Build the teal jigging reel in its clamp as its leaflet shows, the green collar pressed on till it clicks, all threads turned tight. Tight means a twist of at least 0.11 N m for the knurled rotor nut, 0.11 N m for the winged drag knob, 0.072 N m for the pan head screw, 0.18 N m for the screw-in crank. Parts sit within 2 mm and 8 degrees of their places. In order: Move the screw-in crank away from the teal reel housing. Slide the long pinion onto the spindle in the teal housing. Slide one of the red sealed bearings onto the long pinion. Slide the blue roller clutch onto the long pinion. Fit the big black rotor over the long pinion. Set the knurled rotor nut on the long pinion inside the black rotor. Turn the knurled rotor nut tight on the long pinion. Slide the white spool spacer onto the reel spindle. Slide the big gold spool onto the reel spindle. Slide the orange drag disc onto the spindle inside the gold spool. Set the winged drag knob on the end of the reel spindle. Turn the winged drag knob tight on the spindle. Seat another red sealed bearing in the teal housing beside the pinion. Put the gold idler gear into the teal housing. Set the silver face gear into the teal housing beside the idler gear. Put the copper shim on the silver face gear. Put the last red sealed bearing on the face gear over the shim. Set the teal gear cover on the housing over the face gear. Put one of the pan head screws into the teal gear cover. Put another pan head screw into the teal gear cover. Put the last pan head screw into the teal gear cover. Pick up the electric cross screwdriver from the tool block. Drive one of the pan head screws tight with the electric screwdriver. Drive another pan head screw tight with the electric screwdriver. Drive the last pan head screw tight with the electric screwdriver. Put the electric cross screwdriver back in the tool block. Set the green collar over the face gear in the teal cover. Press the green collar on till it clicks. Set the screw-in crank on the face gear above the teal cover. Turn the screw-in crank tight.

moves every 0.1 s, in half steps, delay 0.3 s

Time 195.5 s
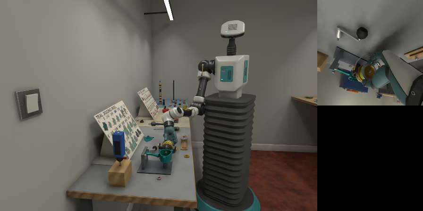C512 R505609488489499401517598498051t515513625i524578625m506580625r490543555l478542551e571581593

Rt500498500i500502500m500502500
Rt500496500i500504500m500504500
Rt500494500i499509500m500507500r500498502l500499502
Rt500495500i500507500m500508500r500499504l500499503
Rt500498500m500509500r500498507l501498506
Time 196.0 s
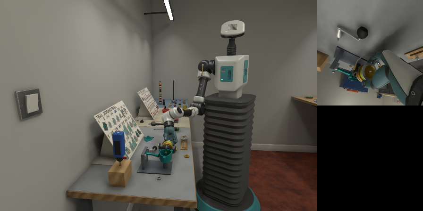C512 R505608488489499401517598497056t515510625i524581625m506582625r490543555l478542551e571581592

Rm500509500l500500504
R507504520r500500504l500500502
R513506546m500509500r500500502l500500502
R512488559r500500502
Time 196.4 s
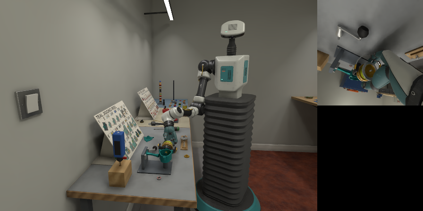C512 R505608488489499401517598497066t515506625i524587625m506586625r490541562l478540556e570581592

R509456551m500497500
R507442532m500494500r500500502l501500501
R507452520r500499501
R505470509r500499501l501500501
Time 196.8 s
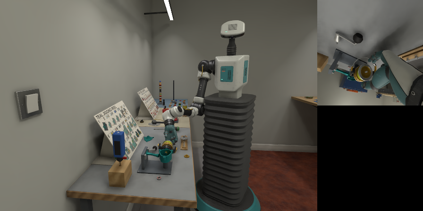C512 R506605497489499401518598498069t515506624i524587625m506593625r490541565l478540558e572584601

R504486505m500499500
Rl500499501
hold
hold
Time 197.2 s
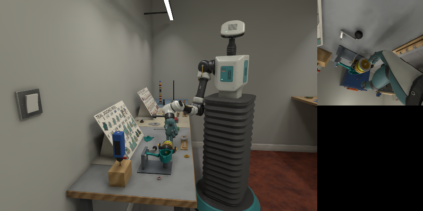C512 R507598499489500401518598498067t515506624i524587625m506588625r490540566l479540559e572584603

hold
Rt499498500i498503500m500493499
Rt500492501i496510501m499478490
Rt500486499i494515499m499461469
Rt500486498i493513498m500468460
Rt500490498m501482468
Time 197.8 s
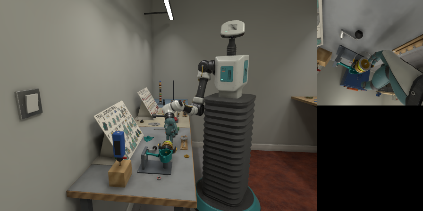C512 R507598499489499401518598497068t515502625i522592626m506577622r490540566l479539560e572584603

hold
Rm500498493
Rm500499494
R504500502500498503500t500507502i500494502m500500495
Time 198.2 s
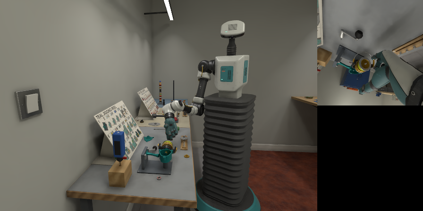C512 R507598499489499401518598497072t515488623i515606624m506544580r490540566l479539560e572584603

R507500510500488513500t500512502i500489502
R511500517498478524500i500488501
R511500521498472530500t500510498i500489496
R513500523499470531500t500509494i500491491
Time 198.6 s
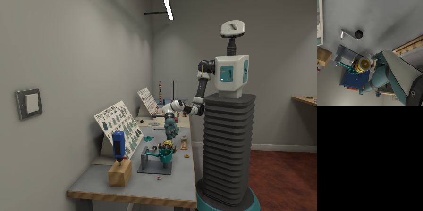C512 R507598500492499400515599498062t515494625i515599626m506543574r490540566l479539560e571584603

R511498521498470530500t500510489i501488483
R511498521498472530500t501511484i501491486
R511500521498472530500t500505491i500497493
R513500523498470530500t500504495i499501500
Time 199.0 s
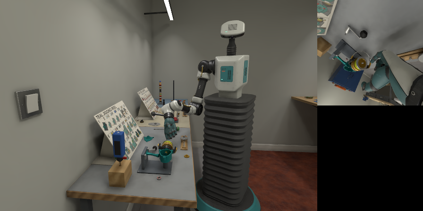C512 R510598504512498401495600497040t515508619i516582616m506544574r490540566l479539560e569584609

R513500523498470530500t499505499i500495499m500500499r500500499l500500499
R510500523498470530500t500502499i500499500m500500501r499500500l500501500
R510500523498470530500t500506499i501493497m500500499r500500499l500501499
R510500523496470528500t501499498i500502499m500500501r500500501l500500501
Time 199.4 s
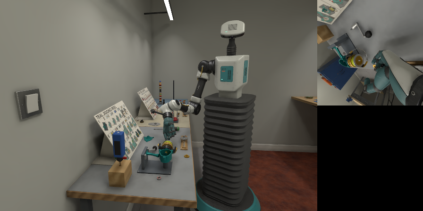C512 R512598508532501405476597493030t516516609i516577609m506544574r490540566l479539559e566584614

R511500524495472529500
R511500524495470529500t500497499
R511500524495470529500
R510500525495470529500
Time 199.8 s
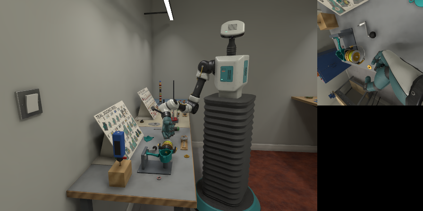C512 R515598512549506413460590484027t516517607i516576607m506543574r490540566l478539560e563583618

R510500525496470528500r500500499
R510500525495470529500
R507500525495470529500
R508502527494470528500
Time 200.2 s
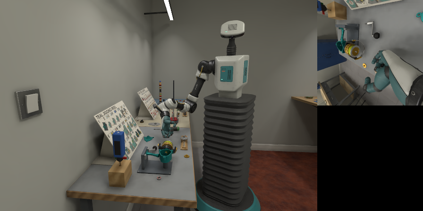C512 R517599517564515425447580471029t516516607i516577607m506543575r490540566l478539560e560582622

R506502528494470528500
R508502527494470528500
R506502528494470528500
R506502528494470528500
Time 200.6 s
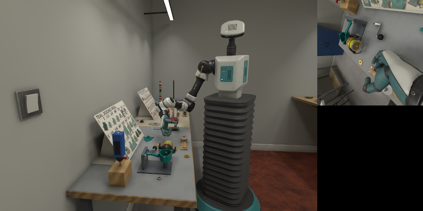C512 R518600523575526439441568456029t516516607i516577607m506543575r490540566l478539560e556580626

R506502531492470526500
R506502531491470527500
R506502531491470527500
R505502529492470526500
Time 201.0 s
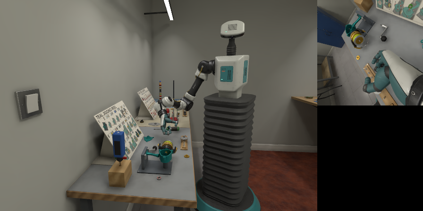C512 R519601528580538453440554441029t516516607i516577607m506543575r490540566l478539560e553578629

R503502530492468526500
R503502533492468526500
R503504533491468527500
R503504533490470526500
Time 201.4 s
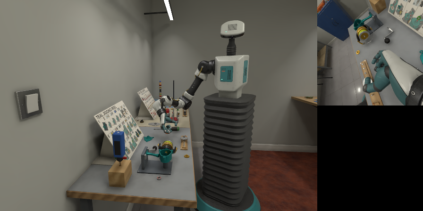C512 R520601534581550468446540426029t516516607i516577607m506543575r490540566l478539560e551576632

R500504533490468526500
R500504533491468525500
R498504534491468525500
R500504536490468523500
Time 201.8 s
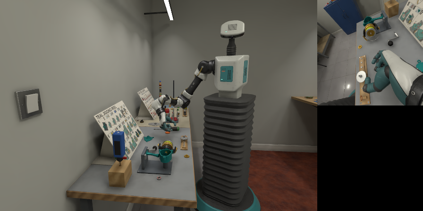C512 R520603541576562482458526413029t516516607i516577607m506543575r490540566l478539560e548574635

R500504536488468524500
R500506536488468524500
R497506535490468523500
R497506535490468523500
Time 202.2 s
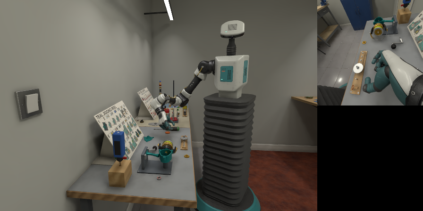C512 R519604548568573493476514404029t516516607i516577607m506543575r490540566l478539560e546572638

R495506536490468523500
R495506536490468523500
R495504536490466523500
R495504536488466524500
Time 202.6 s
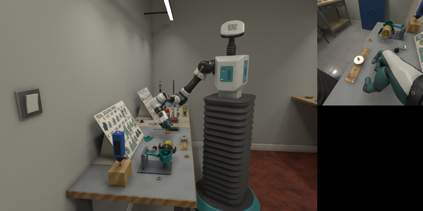C512 R518606554556583502497504400029t516516607i516577607m506543575r490540566l478539560e544569642

R495506536489466521500
R494506538489466521500
R494506538489466521500
R492506539489466521500
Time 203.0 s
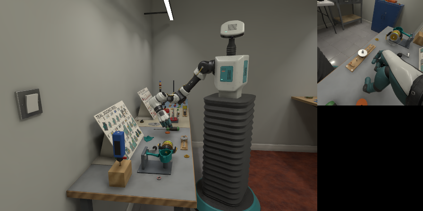C512 R516607561542590507520498402029t516516607i516577607m506543575r490540566l478539560e542566645

R491506537489466521500
R489506539489466521500
R491508537489466521500
R489508539490466520500
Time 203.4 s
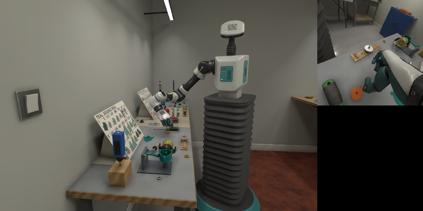C512 R513609568527596508543495410029t516516607i516577607m506543575r490540566l478539560e541563649

R488506537490466520500
R488506537490466520500
R489508539490466520500
R490506536491468517500
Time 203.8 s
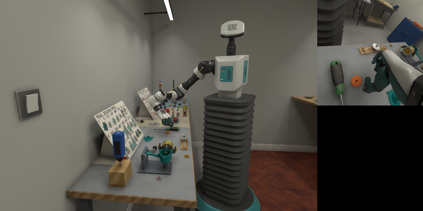C512 R510611574513599505564496423029t516516607i516577607m506543575r490540566l478539560e539560652

R494502525494480512500
hold
hold
hold
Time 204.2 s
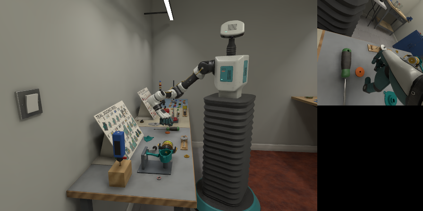C512 R508612579501600501578499438029t516516607i516577607m506543575r490540566l478539560e538557656

hold
R510526507
R517552509
R519560508
R512546506
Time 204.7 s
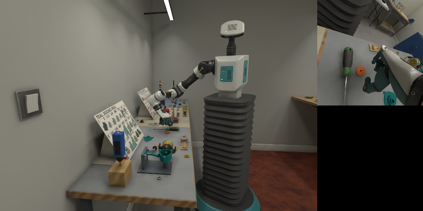C512 R508614579500600501579500438029t516516607i516577607m506543575r490540566l478539560e539558655

R506534505
R504526505
R502516503
R502508503
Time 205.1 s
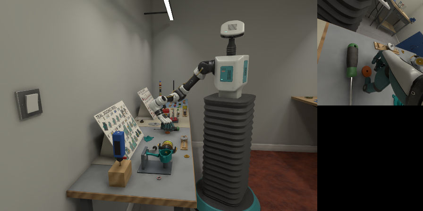C512 R510624580501600501579500438029t516516607i516577607m506543575r490540566l478539560e544565653

hold
hold
hold
hold
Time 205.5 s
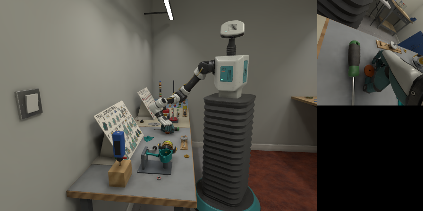C512 R510626580501600500579500438029t516516607i516577607m506544575r490540566l478539560e546566651

R501498504
hold
R501498504
R501498504
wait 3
Rt500505500i500495501
hold
Ri501495500
Rt501503500i501495500
Ri501495500
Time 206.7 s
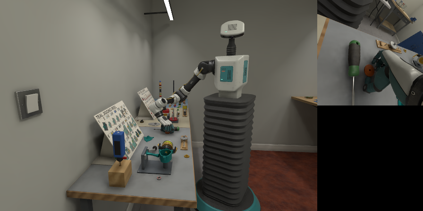C512 R510626580501600501579500438025t516519607i516575608m506543575r490540566l478539560e545566651

Rt501500500i500498500
Rt500500499i500498499m500500499l501500499
Rt499502498i500497498m500500497r500500497l501500497
hold
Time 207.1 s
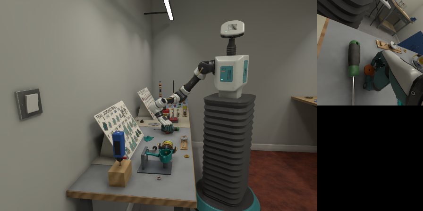C512 R510626580501600500579500438020t517521607i517570608m506543575r490540566l478539560e545566651

Rt500504499i501496499m500500497r500500497l501500497
Rm500500497r500500497l501500497
Rm500500497r500500497
Rm500500497r500500497l500500498
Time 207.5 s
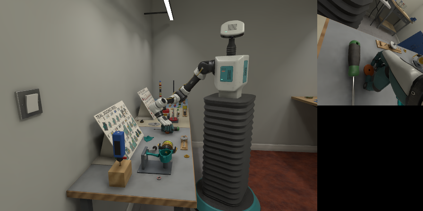C512 R510626580501600500579500438020t516522606i517569607m506544571r490540563l479539557e545566651

R502498503
R502492503m501500497r500501498l500501498
R502482503
R503464500500506500500
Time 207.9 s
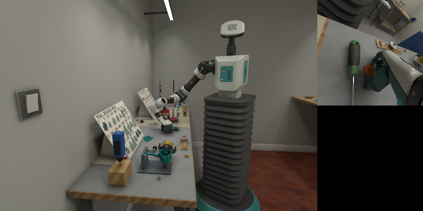C512 R510626580501600501579500438019t517522607i517570608m506544568r490539559l479539554e545566651

R505450494502512496500m500501498r499502499l500501499
R507450482505522491500
R508462471509530485500
R510474464511536484500
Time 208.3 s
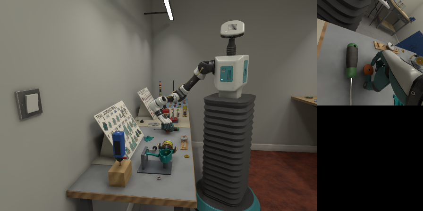C512 R510620579502600501576499436019t517523607i517570608m507544565r490541558l479540552e543563654

R513478465509536483500
R512482466509538483500
R510484467511536481500
R510488467511536481500
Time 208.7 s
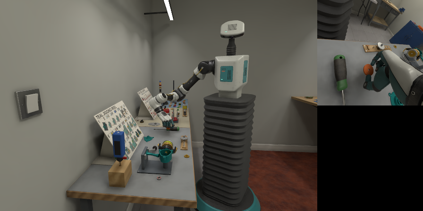C512 R512614572514599506560497420019t517523607i517570608m507545564r490542557l478541552e542564650

R510488467509536483500
R511490469509536483500
R510490467511536481500
R508490468511536481500
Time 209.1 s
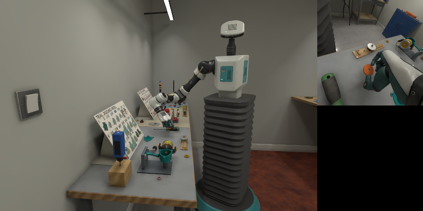C512 R515612565528596508539496408019t517523607i517570608m507545564r490542557l478541552e543567646

R508492468511536481500
R508492468511536481500
R508492468510536480500
R507492470510534480500
